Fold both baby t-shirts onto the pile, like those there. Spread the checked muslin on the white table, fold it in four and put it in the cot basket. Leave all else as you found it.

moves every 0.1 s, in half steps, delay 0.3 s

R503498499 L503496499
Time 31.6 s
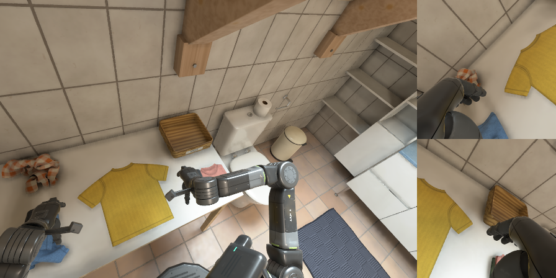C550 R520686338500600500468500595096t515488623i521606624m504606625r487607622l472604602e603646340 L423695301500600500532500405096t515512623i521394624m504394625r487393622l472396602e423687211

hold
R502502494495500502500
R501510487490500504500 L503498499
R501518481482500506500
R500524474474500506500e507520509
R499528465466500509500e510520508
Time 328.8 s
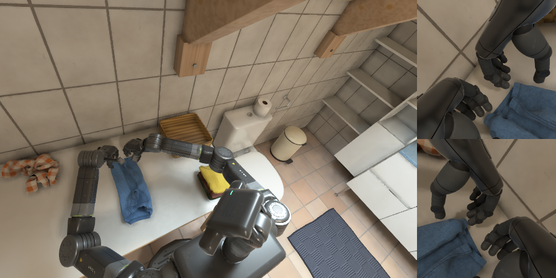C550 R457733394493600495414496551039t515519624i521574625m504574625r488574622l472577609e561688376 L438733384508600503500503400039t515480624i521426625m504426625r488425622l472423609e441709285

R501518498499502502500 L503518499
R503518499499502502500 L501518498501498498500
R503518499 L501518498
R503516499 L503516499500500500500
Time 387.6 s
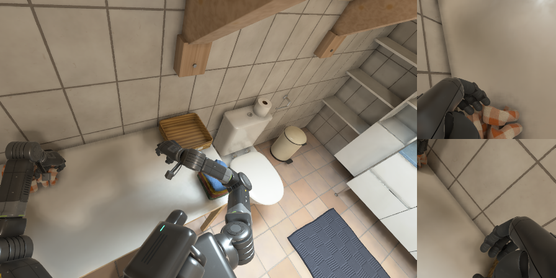C550 R496699377485596523426474562032t515523624i521571626m504571625r487572622l472574609e586704355 L381724357456589486444461427061t515491624i522415625m503415625r487414622l474418611e401688275

L496520498498516506500l500499499
L497520497500512504500l500499499
L497520497501508503500l499496499
L499518497501508503500
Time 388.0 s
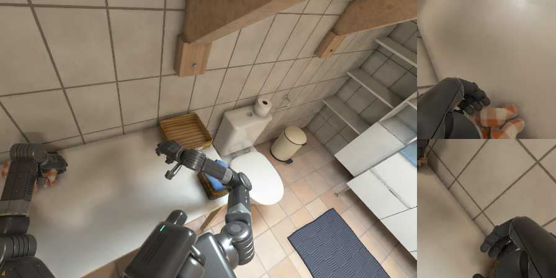C550 R496699377485596523426474562032t515523624i521571626m504571625r487572622l472574609e586704355 L379729358448585493433455441061t515491624i522415625m503415625r487414622l473415610e402688276

L499516497499508502500
L499514497499506502500l500499499
hold
Ll499497499
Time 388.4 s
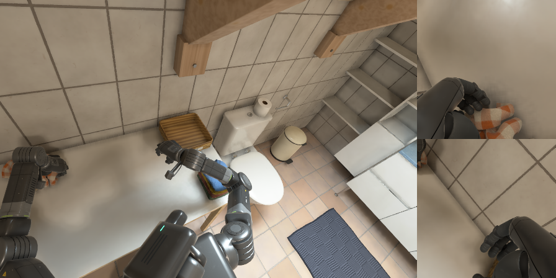C550 R496699377485596523426474562032t515523624i521571626m504571625r487572622l472574609e586704355 L378733358446584497430453447061t515491624i522415625m503415625r487414622l473415610e403690275

hold
hold
L499502497l500500499
L495504496
L493506495
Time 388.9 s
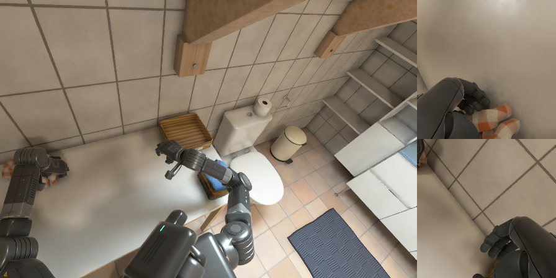C550 R496699377485596523426474562032t515523624i521571626m504571625r487572622l472574609e586704355 L378735358445583498429452449061t515491624i522415625m503415625r487414622l473416611e403691275

L493504495l499494498
L494504493
L494502493
L492502492
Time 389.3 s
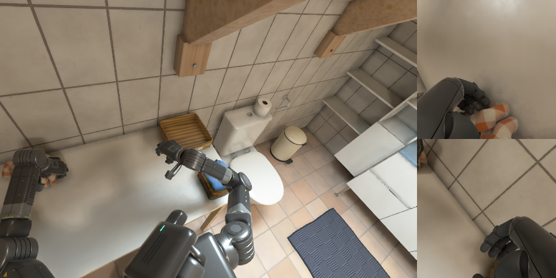C550 R496699377485596523426474562032t515523624i521571626m504571625r487572622l472574609e586704355 L377737358445583498429452449061t515491624i522415625m503415625r487414622l474419611e403692275

L492502494
L492500494
L495500496
L497502497
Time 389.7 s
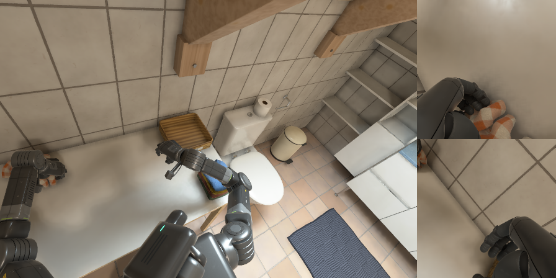C550 R496699377485596523426474562032t515523624i521571626m504571625r487572622l472574609e586704355 L376738357445583498429452449061t515491624i522415625m503415625r487414622l474416611e402692274

L501506498
L501504498
Li500499500
hold
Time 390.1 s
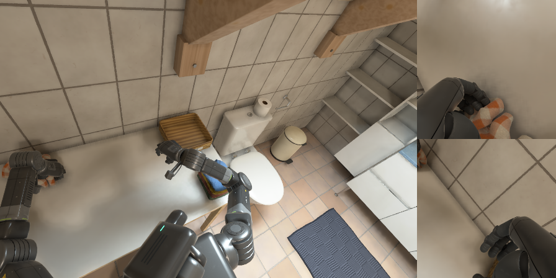C550 R496699377485596523426474562032t515523624i521571626m504571625r487572622l472574609e586704355 L374738356445583498429452448061t515491624i521415625m503415625r487414622l474416611e402692274

Li500498500
Li500497501
hold
Ll500500499
L503502499i500496500l499496499
L508504501
L514504504i500495500
L518502503l500499499e500498500
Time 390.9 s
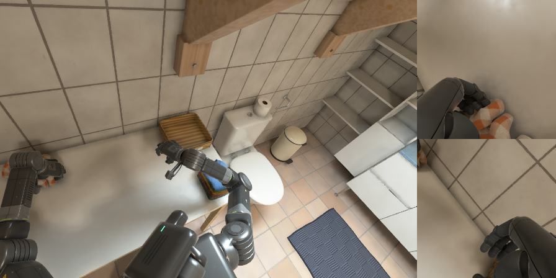C550 R496699377485596523426474562032t515523624i521571626m504571625r487572622l472574609e586704355 L375738356445584499429452448061t515491624i521417626m503415625r487414622l474418611e402692274

L520502504i501493499l500499499
L520502504l500500499
L521502507i501492499l499496499
L521502507
